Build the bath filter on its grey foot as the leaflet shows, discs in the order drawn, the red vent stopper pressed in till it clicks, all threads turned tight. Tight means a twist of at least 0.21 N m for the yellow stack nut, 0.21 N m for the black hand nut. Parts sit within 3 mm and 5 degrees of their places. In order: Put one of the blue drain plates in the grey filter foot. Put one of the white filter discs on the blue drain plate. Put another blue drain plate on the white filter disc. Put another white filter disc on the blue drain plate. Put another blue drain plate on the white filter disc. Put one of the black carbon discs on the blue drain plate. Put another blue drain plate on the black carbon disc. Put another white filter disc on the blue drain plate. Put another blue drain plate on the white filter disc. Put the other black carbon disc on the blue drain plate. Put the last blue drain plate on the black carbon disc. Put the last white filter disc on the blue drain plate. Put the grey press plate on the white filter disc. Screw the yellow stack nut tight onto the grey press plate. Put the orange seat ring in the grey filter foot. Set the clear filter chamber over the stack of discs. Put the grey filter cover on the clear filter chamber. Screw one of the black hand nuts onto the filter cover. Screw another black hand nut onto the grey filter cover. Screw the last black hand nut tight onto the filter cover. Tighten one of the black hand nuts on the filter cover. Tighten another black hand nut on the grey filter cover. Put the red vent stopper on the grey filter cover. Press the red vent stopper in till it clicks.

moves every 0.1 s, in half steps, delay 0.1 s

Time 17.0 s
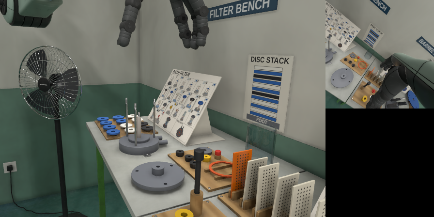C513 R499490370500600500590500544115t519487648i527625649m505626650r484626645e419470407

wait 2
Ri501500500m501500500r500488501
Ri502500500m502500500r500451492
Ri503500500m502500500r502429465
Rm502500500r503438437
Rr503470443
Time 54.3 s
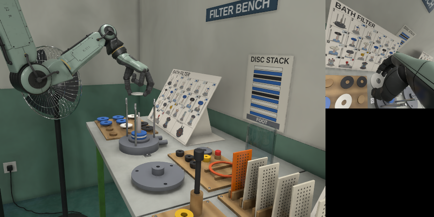C513 R475536504500600501599500487048t520522649i531588650m508589650r487550568e394520446

R512462406
R514468405
R515482402
R513500408
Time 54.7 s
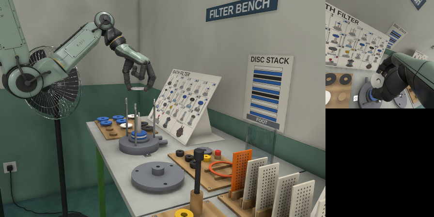C513 R478529483500600501599500487048t520522649i531588650m508589650r487552567e391521439

R508538436
R506572467
R502578488
R499564498
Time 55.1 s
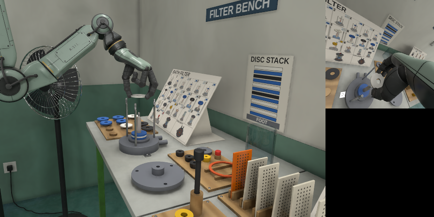C513 R480539471500600500599500487048t520522649i531588650m508589650r487552567e382522432

R499536503
hold
R500500500
hold
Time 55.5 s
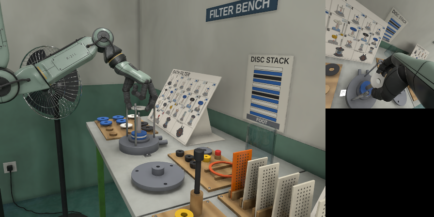C513 R479545471500600500599500486048t520522649i531588650m508589650r487552567e380522431

R500502500
R500516500
R499534498
R499550498
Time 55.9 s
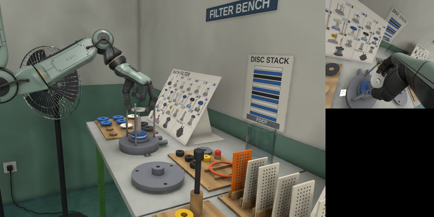C513 R479549471500600500599500486048t520522649i531588650m508589650r487552567e379522430

R499564498
R500568500
R500564500t501510499i499495499m500495499
R500550500t500503500i500498500m500498500
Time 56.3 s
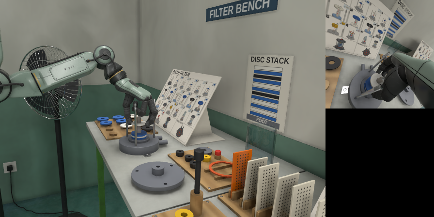C513 R479563471500600500599500486048t520521649i531588650m508589650r487552567e376522428

R500534500t500499500i500501500m500501500
R500516500
R499506498i500501500m500501500
R500502500t500499500i500501500m500501500
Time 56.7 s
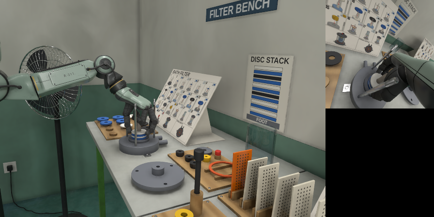C513 R479568471500600500599500486052t520519649i531590650m508591650r487552567e375522428

Rt500497500i500503500m500503500
Rt500496500i500504500m500504500
Rm500503500
R500494500t500500499i500502500m500501500r500498505
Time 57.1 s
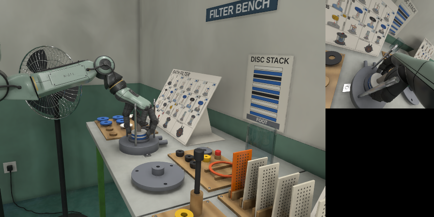C513 R479568471500600500599500486059t519516649i531593650m508595650r487552567e375522428

R500466500t500499500i500504500m500502500r500499506
R500436500r500499506
R500414500r500499506
R500400500r500498505
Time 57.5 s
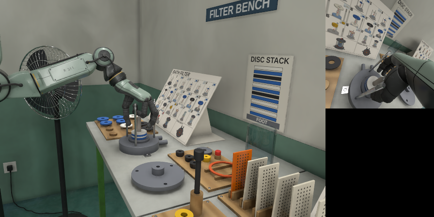C513 R479556471501600500599499486062t519515649i531597650m508596650r487550574e377522429

R500394500r500498505
R500396504
R491416521
R483444542
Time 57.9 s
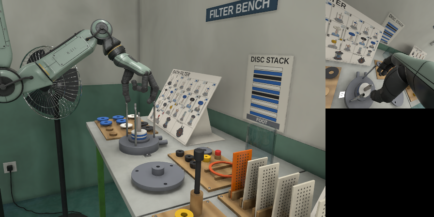C513 R479534473501600500599499486062t519515649i531597650m508596650r487548579e385522434

R473488565
R466528584
R462548590
R463552587
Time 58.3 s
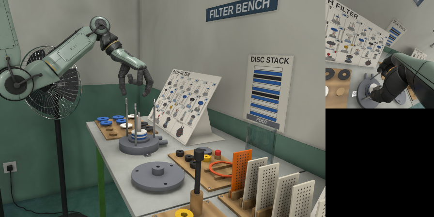C513 R472537490501600499599499486063t519515649i531597650m508596650r487548579e387521437

R465554586
R465556586
R466556584
R466556584
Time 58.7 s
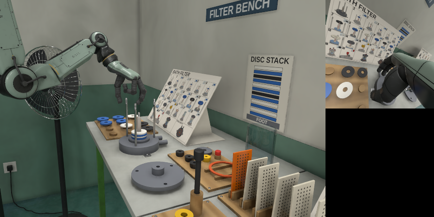C513 R464550509501600499599499486063t519515649i531597650m508596650r487548579e387521442

R464554585
R464554585
R466554584
R467554581
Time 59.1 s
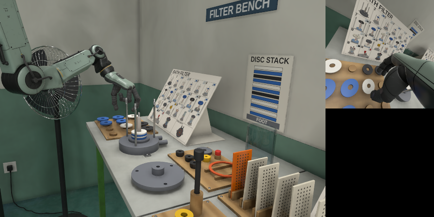C513 R457562528501600499599499486063t519515649i531597650m508596650r487548579e389519452

R471546571
R477534553
R488518529
hold
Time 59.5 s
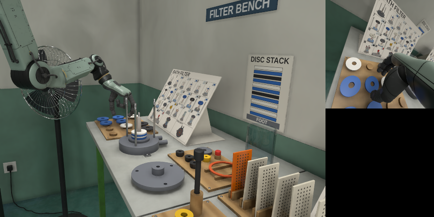C513 R452570540501600499599499486063t519515649i531597650m508596650r487548579e390517460

hold
hold
R499518498
R500536500501500502500
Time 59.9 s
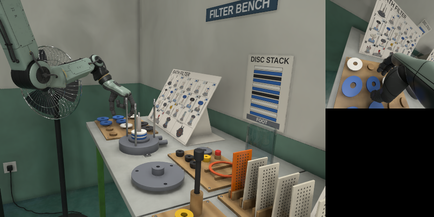C513 R452571540500600500599500486063t519515649i531597650m508596650r487548579e390517459

R500538500
R500530500t500502500i500498500m500498500
R499518498t500506500i500495500m500495500
R499508498t500509500i500491500m500491500
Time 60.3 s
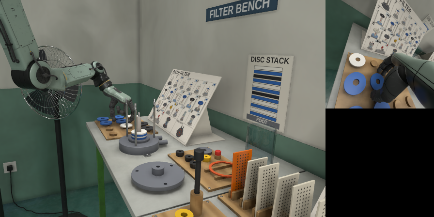C513 R452578540499600500599501486059t519517649i531595650m508595650r487548579e390517459

Rt500510500i500494500m500495500
R500502500t500504500i500494500m500495500
Rt500501499i499498499m500498499
R500494500t500506499i499496499m500496499r500500498
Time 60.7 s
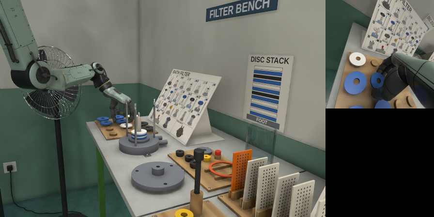C513 R452578540500600500599501486050t519521649i531589650m508590650r487548579e390517459

R501468497t501512498i499495499m500494498r500500496
R504440490t501514498
R515426468i500494499m500493498r500500496
R524424444t501513498i499493499r500500497
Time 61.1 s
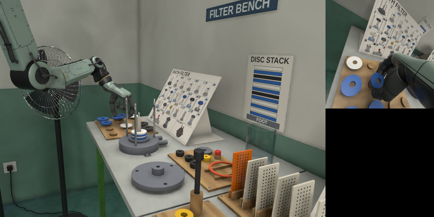C513 R453567536500600500599500486048t520522648i531589650m508589650r487549575e390518457

R530428427r500500497
R534434421r500501497
R535440418
R534444416r500501497
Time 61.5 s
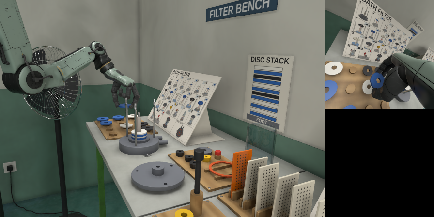C513 R460552520499600501599501487048t520522648i531589650m508589650r487549571e389520447

R535448414
R537450413r500501497
R537450413
R537450413
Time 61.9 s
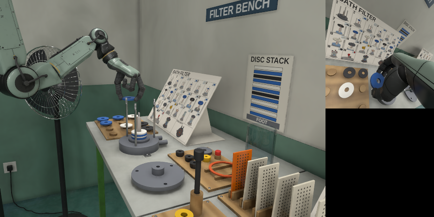C513 R468541500499600501599501487048t520522648i531589650m508589650r487550568e388521440

R537452413r500501499
R536454411
R537458408
R537472413
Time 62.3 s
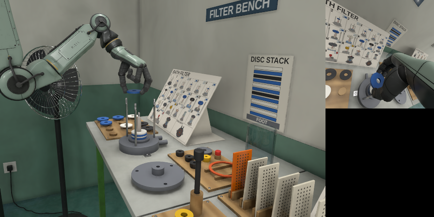C513 R476530480499600501599501487048t520522648i531589650m508589650r487551567e388521437

R526520437
R514566466
R503578488
R500566500499500498500
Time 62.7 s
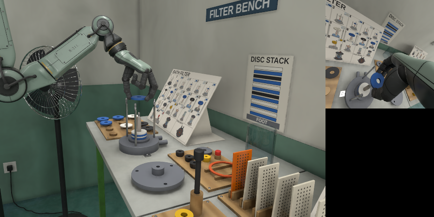C513 R479540471499600500599501487048t520522648i531589650m508589650r487551567e383522432

R499540503
hold
hold
hold
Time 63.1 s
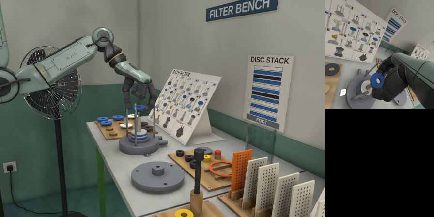C513 R479545471499600500599501487048t520522648i531589650m508589650r487551567e380522431

R500516500
R500532500
R498548501
R497560499
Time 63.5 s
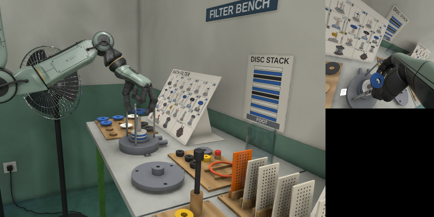C513 R479551471499600500599501487048t520522648i531589650m508589650r487551567e378522430

R499564498
R500560500t500510499i500495499m500495499
R500548500t500503500i500498500m500498500
R498532501t500499500i500501500m500501500
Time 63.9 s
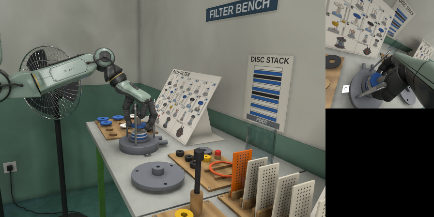C513 R479564471499600500599501487049t519521649i531589650m508589650r487551567e375522428

R500516500
R500506500t500499500i500501500m500501500
Ri500501500m500501500
Rt500497500i500503500m500503500
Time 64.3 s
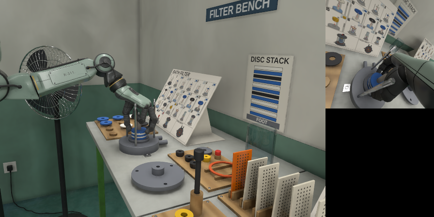C513 R479567471500600500599500487052t519520649i531591650m508591650r487551567e375522428

Rm500503500
Ri500503500r500499501
R500494500t501500500r500498506
R500468500t500498500i500503500m500503500r500497508
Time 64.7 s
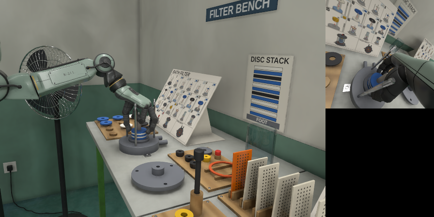C513 R479566471500600500599500487057t519517649i531594650m508594650r487550569e375522428

R500438500i500503500r500497508
R500412500r500499506
R500398500r500500504
R500392500r500501503
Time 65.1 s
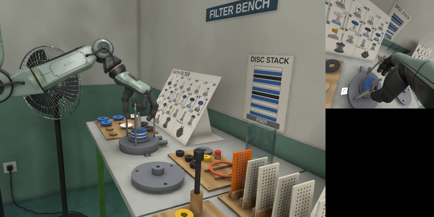C513 R479548471500600501599500487062t519516649i531596650m508597650r487548578e379522430

R500398506
R505426537
R510462570
R510504587
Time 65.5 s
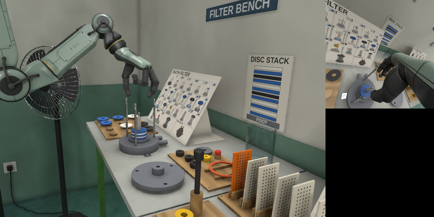C513 R480532478500600500599500486062t519515649i531597650m508597650r487549579e390521437

R511538593
R512556590
R510564585
R508570581
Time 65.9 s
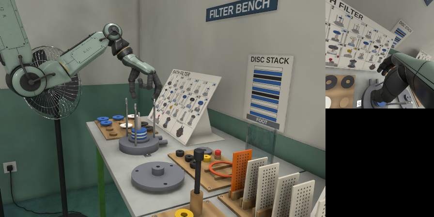C513 R483543498499600499599501486062t519515649i531597650m508597650r487549579e395520445

R508574577
R508584566
R507588553501500497500
R502580530
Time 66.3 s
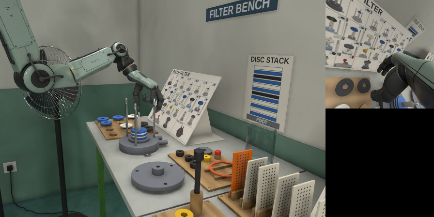C513 R485561513499600499599500486062t519515649i531597650m508597650r487549579e397518451

R500566511
R500538500
R499512498
hold
